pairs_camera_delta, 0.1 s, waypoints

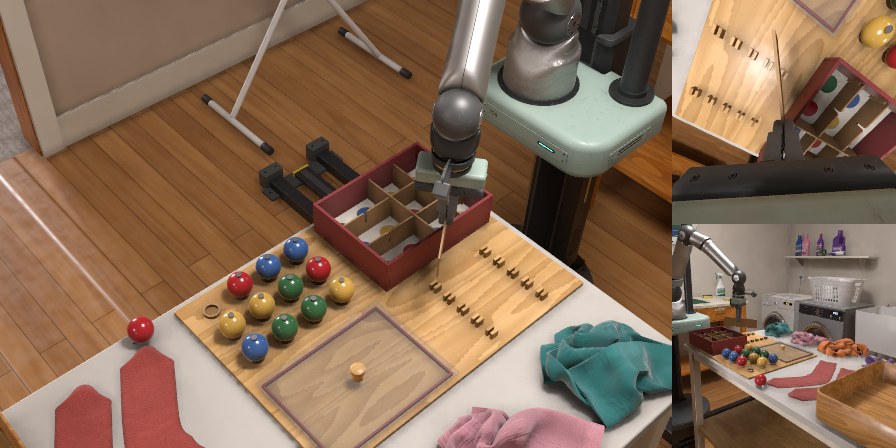R 186 -13 1596, 1 68 73, -98 -14 14, 2. Base. Camera 1275, -1 -70 -72

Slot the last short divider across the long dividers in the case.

position x=-21 y=-9 z=+9 rotation rx=+0.5 ry=-6.4 rz=-7.0 grip=-2 | base forward=+0 left=+1 turn_left=+0.0
